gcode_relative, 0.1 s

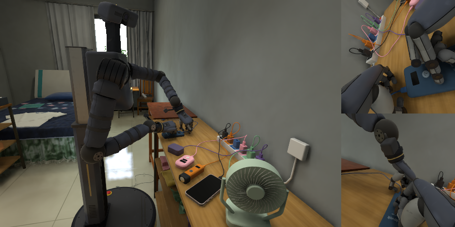R 368 65 25, 33 56 -76, 86 15 48, 0, tips 21 44 80, 17 49 125, 6 43 75, -10 40 66, -21 35 61. L 471 88 5, 13 13 -98, -51 86 4, 20, tips 16 -23 107, 17 -72 108, 6 -43 74, -10 -40 65, -22 -39 57. Base. Camera 181 -942 442, 17 95 -28, 99 -17 3

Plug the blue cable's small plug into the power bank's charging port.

T1 G91 G1 X0.2 Y0.3 Z7.3
T2 G91 G1 X0.1 Y0.0 Z1.2 A0.0 B0.0 C0.0 S20.4
